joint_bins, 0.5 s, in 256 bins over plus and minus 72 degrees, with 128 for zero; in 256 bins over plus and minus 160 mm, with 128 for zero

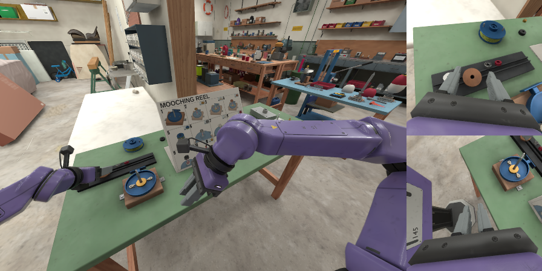R joints 140 53 70 130 122 65 -41, 333 -28 162, -1 58 -81, 100 1 0, 18. L joints 115 75 64 116 49 52 30, 600 298 53, 75 -14 -64, -19 -98 0, 60. Torso joints 613. Base. Camera 135 -22 495, 79 -20 -58, -25 -97 0

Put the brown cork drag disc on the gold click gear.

128 128 128 128 128 128 128 50 126 126 127 124 133 123 124 162 128 128 128 128
